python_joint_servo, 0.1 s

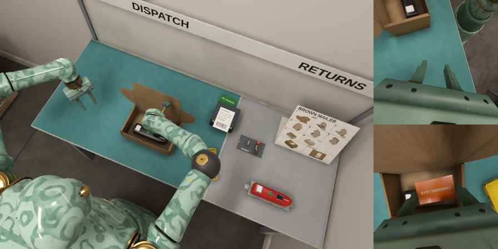R joints 101 14 -115 89 97 -70 92, 537 -42 125, 29 4 -95, 13 -99 0, 88. L joints 104 51 -117 83 147 -85 -73, 485 288 154, -19 -34 -92, -87 49 0, 42. Torso joints 361. Base. Camera 156 -278 1235, 36 11 -93, 39 -92 5
right.servo_j([1.768, 0.252, -2.015, 1.551, 1.701, -1.222, 1.606])
right.gripper.move(0.088)
left.servo_j([1.820, 0.892, -2.045, 1.453, 2.568, -1.488, -1.278])
left.gripper.move(0.042)
torso.move(0.361)
base.move(0.000, 0.000, 0.000)

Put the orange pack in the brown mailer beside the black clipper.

right.servo_j([1.746, 0.101, -2.007, 1.398, 1.748, -1.264, 1.736])
right.gripper.move(0.082)
